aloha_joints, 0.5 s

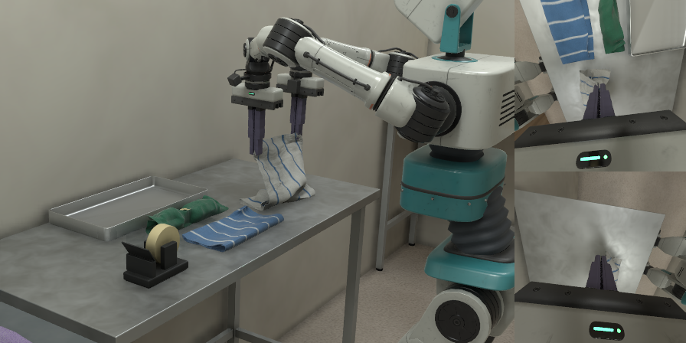R joints 89 25 -75 76 -93 102 143, 539 -128 974, 1 4 -100, -100 2 -1, 2. L joints 116 15 -119 74 -58 76 137, 537 87 973, 1 -4 -100, 100 -2 1, 3. Torso joints 335. Base. Camera -443 1627 1446, 51 -81 -28, -84 -54 3
[2.023, 0.268, -2.079, 1.289, -1.018, 1.333, 2.399, 0.02, 1.556, 0.428, -1.306, 1.334, -1.627, 1.785, 2.487, 0.02, 0.335, 0.000, 0.000, 0.000]

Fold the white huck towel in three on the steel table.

[2.166, 0.236, -2.023, 1.177, -0.944, 1.491, 2.354, 0.04, 1.846, 0.419, -1.450, 1.258, -1.418, 1.800, 2.461, 0.04, 0.334, 0.000, 0.000, 0.000]
